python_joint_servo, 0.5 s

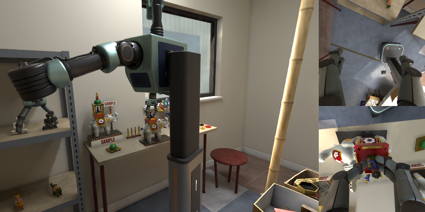R joints -9 37 123 37 -101 -50, 386 -342 223, 12 1 -99, 35 93 5, 18, tips 0 -18 146, 12 16 147, -12 17 147. L joints 1 72 113 -107 97 -68, 406 449 339, 1 -1 -100, 0 -100 1, 126, tips 0 75 145, 12 -74 147, -12 -74 147. Torso joints 887. Base. Camera -504 744 550, 59 -79 -17, -81 -59 -2
right.servo_j([-0.150, 0.651, 2.142, 0.644, -1.763, -0.866])
right.gripper.move(0.018)
right.move_thumb(0.000, -0.018, 0.146)
right.move_index(0.012, 0.016, 0.147)
right.move_middle(-0.012, 0.017, 0.147)
left.servo_j([0.009, 1.253, 1.979, -1.860, 1.694, -1.178])
left.gripper.move(0.126)
left.move_thumb(0.000, 0.075, 0.145)
left.move_index(0.012, -0.074, 0.147)
left.move_middle(-0.012, -0.074, 0.147)
torso.move(0.887)
base.move(0.000, 0.000, 0.000)

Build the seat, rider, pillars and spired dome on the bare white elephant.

right.servo_j([-0.150, 0.651, 2.142, 0.644, -1.762, -0.866])
right.gripper.move(0.038)
right.move_thumb(0.000, -0.028, 0.146)
right.move_index(0.012, 0.026, 0.147)
right.move_middle(-0.012, 0.027, 0.147)
